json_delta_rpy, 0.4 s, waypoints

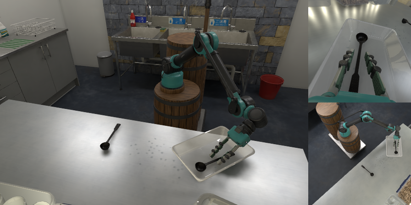R 946 333 35, 59 -59 -55, -71 -71 0, 36. Camera 1651 273 770, -80 -26 -55, -29 96 -3

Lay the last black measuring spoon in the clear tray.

{"arm": {"position": {"x": -3.8, "y": -32.2, "z": 77.9}, "rotation": {"roll": -0.7, "pitch": -0.8, "yaw": 9.5}}}
